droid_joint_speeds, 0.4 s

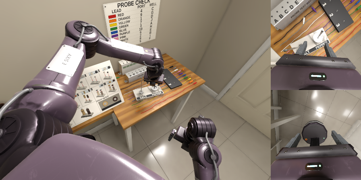R joints -2 1 -29 117 0 -114 30, 371 -57 90, 0 0 -100, 0 -100 0, 110. L joints 100 35 -121 85 -55 -16 -21, 633 237 125, 44 14 -89, 32 -95 0, 61. Torso joints 789. Base. Head 33 49. Camera 121 43 676, 54 36 -76, 55 -84 0

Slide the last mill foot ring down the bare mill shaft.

[0.00, 0.00, 0.00, 0.00, 0.00, 0.00, 0.00, 0.00, 0.56, 0.49, 0.06, 0.55, -0.29, 0.21, -0.29, 0.44, -0.001, 0.000, 0.000, 0.000, 0.00, 0.00]
